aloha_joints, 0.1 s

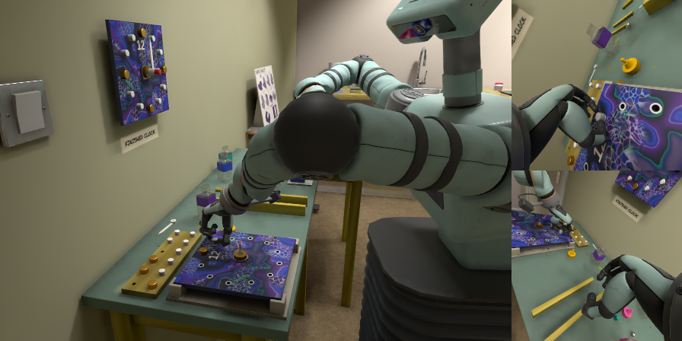R joints 109 103 -93 140 -110 49 -137, 417 -209 138, -7 25 -97, 96 29 0, 16, tips 13 19 90, 14 60 91, 5 36 62. L joints 111 49 -107 108 64 -54 85, 557 59 31, 14 13 -98, -84 55 -5, 10, tips 14 -23 91, 15 -55 92, 6 -36 59. Torso joints 187. Base. Camera 399 702 430, 9 -94 -34, -100 -10 -1
[1.933, 0.859, -1.860, 1.887, 1.112, -0.942, 1.478, 0.12, 0.014, -0.023, 0.091, 0.015, -0.055, 0.092, 0.006, -0.036, 0.059, 1.895, 1.790, -1.625, 2.445, -1.927, 0.862, -2.388, 0.20, 0.013, 0.019, 0.090, 0.014, 0.060, 0.091, 0.005, 0.036, 0.062, 0.187, 0.000, 0.000, 0.000]

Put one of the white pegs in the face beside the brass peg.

[1.942, 0.864, -1.859, 1.890, 1.124, -0.943, 1.472, 0.13, 0.015, -0.024, 0.090, 0.014, -0.055, 0.092, 0.006, -0.036, 0.061, 1.894, 1.790, -1.625, 2.445, -1.927, 0.862, -2.388, 0.20, 0.013, 0.019, 0.090, 0.014, 0.060, 0.091, 0.005, 0.037, 0.062, 0.187, 0.000, 0.000, 0.000]
